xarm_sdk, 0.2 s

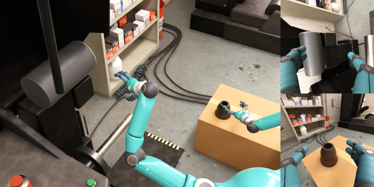R 784 -235 533, 97 1 -23, 1 -100 -1, 100, tips 0 -59 146, 12 58 147, -12 58 147. L 676 460 950, 78 36 -51, -46 -22 -86, 110, tips 0 64 146, 12 -63 147, -12 -63 147. Camera -408 598 1925, 71 -14 -69, -23 -97 -3
right.set_servo_cartesian([783.6, -234.7, 532.7, -176.9, -76.6, -2.3])
right.set_gripper_position(673)
right.move_thumb(0.0, -59.0, 145.6)
right.move_index(11.5, 58.0, 146.8)
right.move_middle(-11.5, 57.7, 146.7)
left.set_servo_cartesian([676.5, 459.8, 949.9, -120.7, -0.2, -64.8])
left.set_gripper_position(743)
left.move_thumb(0.0, 64.1, 145.7)
left.move_index(11.5, -63.3, 146.8)
left.move_middle(-11.5, -63.0, 146.8)

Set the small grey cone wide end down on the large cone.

finish()
